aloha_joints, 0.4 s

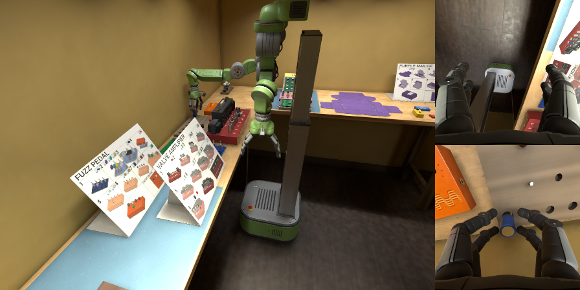R joints -12 24 35 33 143 112 74, 608 -88 82, 0 0 -100, 16 99 0, 34, tips 19 -25 146, 18 25 147, -18 25 146, -18 -25 146. L joints 96 -28 86 56 116 152 -153, 45 574 203, 0 0 -100, 99 12 0, 126, tips 18 74 147, 18 -74 147, -18 -74 147, -18 74 147. Torso joints 842. Base. Camera -44 1382 722, 28 -81 -51, -95 -30 -4
[1.671, -0.481, 1.496, 0.984, 2.033, 2.657, -2.665, 1.00, 0.018, 0.074, 0.147, 0.018, -0.074, 0.147, -0.018, -0.074, 0.147, -0.018, 0.074, 0.147, -0.203, 0.423, 0.603, 0.582, 2.500, 1.963, 1.292, 0.27, 0.019, -0.025, 0.146, 0.018, 0.025, 0.147, -0.018, 0.025, 0.146, -0.018, -0.025, 0.146, 0.842, 0.000, 0.000, 0.000]

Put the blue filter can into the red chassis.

[1.671, -0.481, 1.496, 0.985, 2.033, 2.657, -2.665, 1.00, 0.018, 0.074, 0.147, 0.018, -0.074, 0.147, -0.018, -0.074, 0.147, -0.018, 0.074, 0.147, -0.203, 0.424, 0.602, 0.582, 2.500, 1.962, 1.292, 0.18, 0.019, -0.020, 0.145, 0.018, 0.018, 0.146, -0.018, 0.018, 0.145, -0.018, -0.018, 0.145, 0.842, 0.000, 0.000, 0.000]
